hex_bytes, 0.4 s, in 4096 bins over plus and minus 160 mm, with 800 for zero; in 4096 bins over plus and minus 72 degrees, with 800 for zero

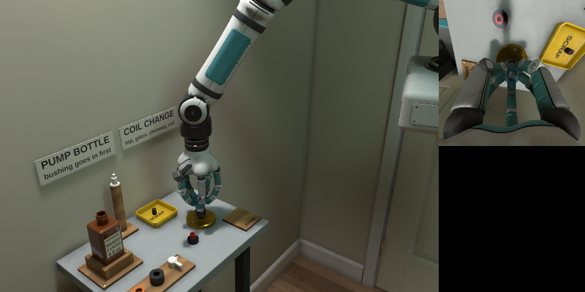R -66 571 892, 0 100 0, -20 0 98, 23, tips 0 -19 147, 18 -6 147, 12 16 146, -12 16 147, -18 -6 147. Camera 641, -1 43 90, 100 3 0

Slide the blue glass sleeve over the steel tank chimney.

80380486D800800800F2D800800800800800800800800800800800800800800800
